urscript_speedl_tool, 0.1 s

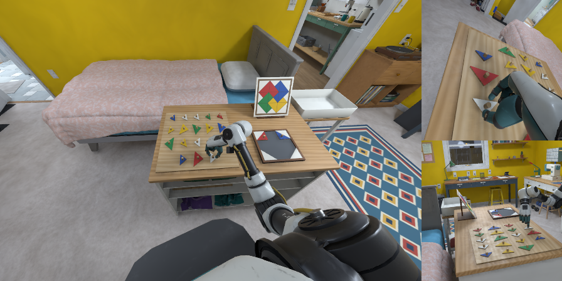R 27 599 415, -2 100 -7, -94 0 33, 11, tips 15 28 125, 15 65 126, 7 44 74, -9 40 66, -21 39 59. Base. Camera 636, 2 76 65, 100 -3 0

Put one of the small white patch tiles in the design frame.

speedl(in_tool([0.000, 0.000, 0.000, 0.00, 0.00, 0.00]), a=5)
rq_move(250)
set_thumb([0.000, 0.000, 0.000])
set_index([0.000, 0.000, 0.000])
set_middle([0.000, 0.000, 0.000])
set_ring([0.000, 0.000, 0.000])
set_little([0.000, 0.000, 0.000])
set_base([0.000, 0.000, 0.00])
